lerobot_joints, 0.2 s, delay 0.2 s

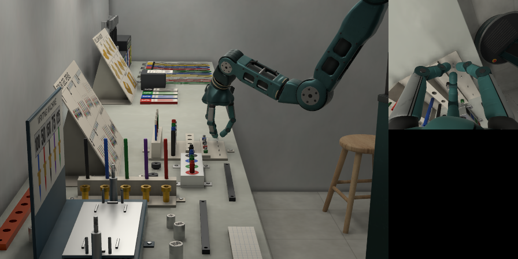R joints -36 21 91 -20 -78 -150, 484 248 43, 0 0 -100, -100 -8 0, 13, tips 0 -15 152, 13 8 153, -12 7 153. Torso joints 676. Base. Camera -1227 1226 564, 86 -45 -25, -46 -89 1
{"j1.pos": -36.1, "j2.pos": 21.3, "j3.pos": 91.2, "j4.pos": -20.3, "j5.pos": -77.7, "j6.pos": -150.2, "grip.pos": 9, "thumb_x.pos": 0.0, "thumb_y.pos": -15.0, "thumb_z.pos": 152.4, "index_x.pos": 13.2, "index_y.pos": 7.6, "index_z.pos": 152.5, "middle_x.pos": -12.5, "middle_y.pos": 7.2, "middle_z.pos": 152.6, "t1.pos": 676.4, "forward.pos": 0.0, "left.pos": 0.0, "turn_left.pos": 0.0}

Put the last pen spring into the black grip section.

{"j1.pos": -36.1, "j2.pos": 20.6, "j3.pos": 88.5, "j4.pos": -20.6, "j5.pos": -74.5, "j6.pos": -148.9, "grip.pos": 3, "thumb_x.pos": 0.0, "thumb_y.pos": -10.0, "thumb_z.pos": 152.4, "index_x.pos": 9.2, "index_y.pos": 4.6, "index_z.pos": 152.5, "middle_x.pos": -7.5, "middle_y.pos": 4.2, "middle_z.pos": 152.6, "t1.pos": 676.4, "forward.pos": 0.3, "left.pos": 0.0, "turn_left.pos": 0.0}
